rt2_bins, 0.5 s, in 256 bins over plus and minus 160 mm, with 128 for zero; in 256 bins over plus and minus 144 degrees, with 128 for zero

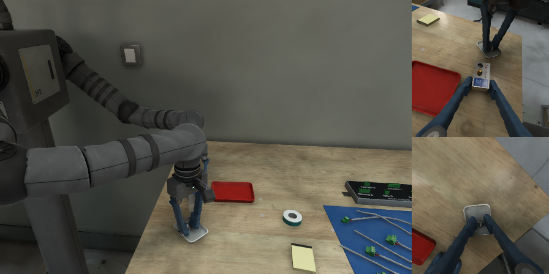R 562 -327 23, 0 0 -100, -77 -64 0, 19. L 580 -177 24, 1 -71 -71, -100 -1 0, 39. Camera 573 -866 528, 6 91 -41, 100 -6 0

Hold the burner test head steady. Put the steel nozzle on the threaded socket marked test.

0 127 131 140 128 128 127 254 128 128 128 128 128 128 201
